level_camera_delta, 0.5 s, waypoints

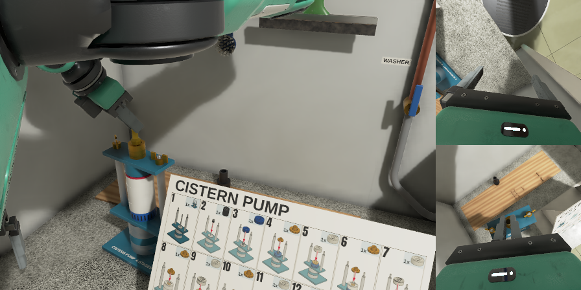R -163 293 653, 43 82 38, 66 0 -75, 10. L -386 460 440, 0 100 0, -93 0 -36, 110. Base. Camera 1402, 0 46 89, 100 0 0

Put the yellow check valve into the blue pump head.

R500513500500500500490 L500500500500500500500 B500500500
